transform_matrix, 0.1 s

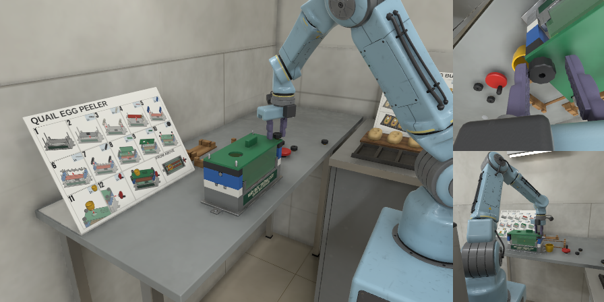R 494 -107 151, 0 0 -100, 47 89 0, 36. Base. Camera 109 756 474, 52 -77 -38, -83 -56 0
matrix: -0.885 0.465 0.000 0.494 0.465 0.885 -0.002 -0.107 -0.001 -0.002 -1.000 0.151; gripper: 0.036
base: 0.000 0.000 0.000

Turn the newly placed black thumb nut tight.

matrix: -0.995 0.100 0.001 0.499 0.100 0.995 -0.002 -0.111 -0.001 -0.002 -1.000 0.151
